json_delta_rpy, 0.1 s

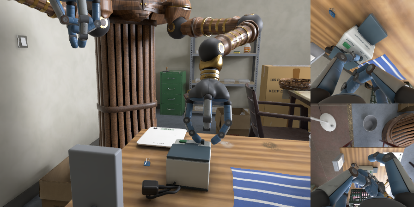R 583 -458 1145, 0 0 -100, 0 100 0, 0, tips 0 35 115, 38 0 179, 0 -7 139, -38 0 179. L 766 -142 862, 30 -30 -91, -64 64 -42, 0, tips 0 -35 115, 24 0 180, 0 7 139, -22 0 179. Camera 1287 -630 1112, -84 50 -20, 51 86 0

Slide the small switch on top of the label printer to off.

{"left": {"position": {"x": 0.5, "y": 1.0, "z": -0.5}, "index": {"index_x": -0.9, "index_y": 0.5, "index_z": -0.5}}}
